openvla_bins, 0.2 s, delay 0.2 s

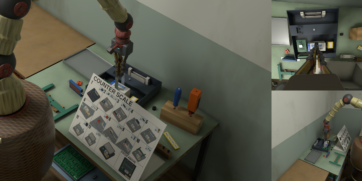R -72 -88 1898, -7 75 66, 79 44 -42, 3. Base. Camera 1367, 8 -75 -66

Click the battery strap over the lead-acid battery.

127 137 136 128 128 128 0 128 128 128
